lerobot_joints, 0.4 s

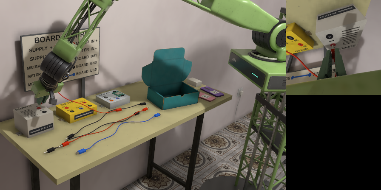R joints -9 66 82 115 -34 -61, 1064 39 916, 33 -46 -83, 80 59 -1, 10. Torso joints 857. Base. Camera 879 1272 1502, -18 -90 -40, -98 16 8
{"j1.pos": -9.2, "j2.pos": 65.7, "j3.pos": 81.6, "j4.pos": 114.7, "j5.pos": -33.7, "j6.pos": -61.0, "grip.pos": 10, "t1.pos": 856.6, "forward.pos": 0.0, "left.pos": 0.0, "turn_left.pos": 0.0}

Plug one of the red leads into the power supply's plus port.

{"j1.pos": -8.7, "j2.pos": 66.4, "j3.pos": 80.7, "j4.pos": 113.2, "j5.pos": -34.0, "j6.pos": -60.2, "grip.pos": 0, "t1.pos": 856.8, "forward.pos": 0.1, "left.pos": 0.1, "turn_left.pos": 0.0}
